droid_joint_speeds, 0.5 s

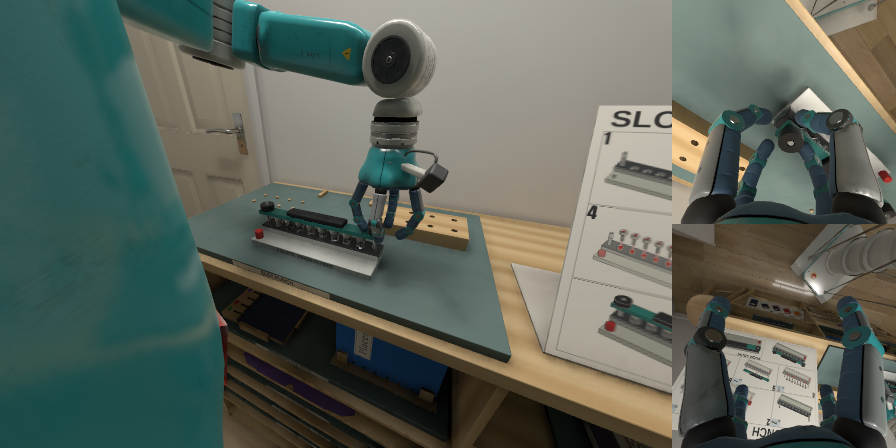R joints 127 60 -104 112 -54 76 155, 383 -167 318, 0 0 -100, 0 100 0, 126, tips 0 -73 123, 72 0 123, 0 72 123, -72 0 123. L joints 65 73 -73 125 -99 78 -86, 369 286 93, 2 0 -100, -89 -46 -1, 36, tips 0 25 122, 25 0 123, 0 -24 123, -32 0 124. Torso joints 484. Base. Head 55 28. Camera 128 75 266, 51 72 -47, 82 -57 0

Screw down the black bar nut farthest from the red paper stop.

[0.00, 0.00, 0.00, 0.01, 0.00, 0.00, 0.01, 0.00, 0.000, 0.000, 0.000, 0.000, 0.000, 0.000, 0.000, 0.000, 0.000, 0.000, 0.000, 0.000, -0.06, -0.02, 0.07, 0.01, -0.04, 0.05, 2.10, 0.79, 0.000, 0.000, 0.000, 0.000, 0.000, 0.000, 0.000, 0.000, 0.000, 0.008, 0.000, 0.000, 0.000, 0.000, 0.000, 0.000, 0.00, 0.00]
